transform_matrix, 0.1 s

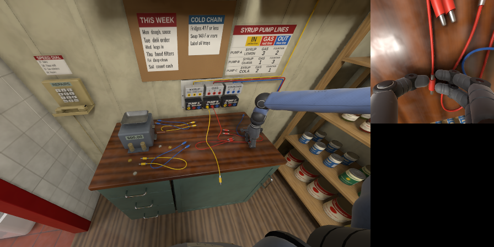R 664 -558 904, 4 -15 -99, 96 -28 8, 11, tips 0 -18 158, 15 16 160, -15 17 160. Base. Camera 140 -20 1603, 75 -10 -65, -13 -99 -1
matrix: 0.292 0.956 0.037 0.664 0.947 -0.284 -0.150 -0.558 -0.133 0.079 -0.988 0.904; gripper: 0.011; thumb: 0.000 -0.018 0.158; index: 0.015 0.016 0.160; middle: -0.015 0.017 0.160
base: 0.000 0.000 0.000

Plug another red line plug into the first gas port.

matrix: 0.292 0.956 0.037 0.664 0.947 -0.284 -0.151 -0.558 -0.133 0.079 -0.988 0.904; gripper: 0.004; thumb: 0.000 -0.015 0.158; index: 0.015 0.011 0.160; middle: -0.015 0.012 0.160
